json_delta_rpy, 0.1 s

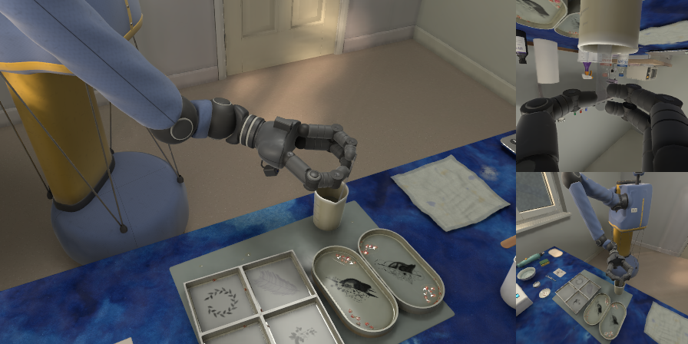R 895 -534 956, 98 -15 -13, 16 99 0, 12, tips 0 -18 158, 15 16 160, -15 16 160. Camera 883 -1169 1496, -18 72 -67, 97 24 0

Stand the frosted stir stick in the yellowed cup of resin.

{"arm": {"grip": 0.00}}
